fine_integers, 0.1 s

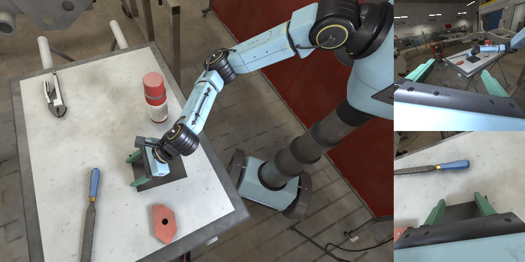R 435 -624 1049, 48 -61 -63, -79 -62 0, 68. L 399 93 1336, 19 -98 -7, -92 -15 -37, 110. Camera 577 -405 1714, -46 -11 -88, -33 94 6
43528,-62397,104920,22866,-11097,10850,6838,39854,9322,133576,12200,-14749,15644,11000

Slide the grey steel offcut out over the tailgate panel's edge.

41069,-59652,104136,22791,-11425,10565,6832,39870,9303,133561,12204,-14750,15643,11000
